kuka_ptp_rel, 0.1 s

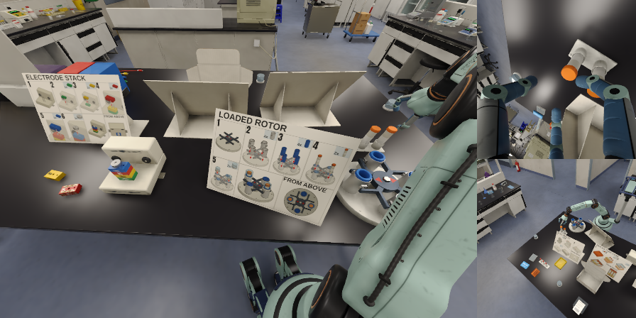R joints 61 27 70 18 46 -132, 365 -589 180, 30 -41 -86, 45 86 -25, 68, tips 0 -42 146, 37 21 146, -37 21 146. Torso joints 128. Base. Head -17 50. Camera 61 187 553, 61 -19 -77, -30 -95 0

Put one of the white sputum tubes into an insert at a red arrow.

GRIP(68.3)
